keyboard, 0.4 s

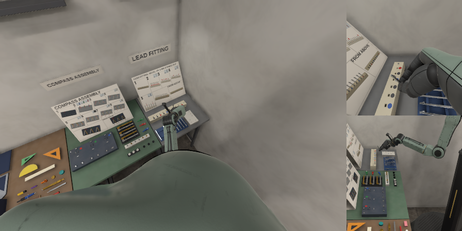R 10 781 584, -32 72 61, 91 6 41, 0, tips 19 46 148, 22 65 151, 8 54 76, -14 52 68. Base. Head 14 56. Camera 1689, 0 83 56, 100 0 0

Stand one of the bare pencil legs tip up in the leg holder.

> a7 f1 w43 i15 j9
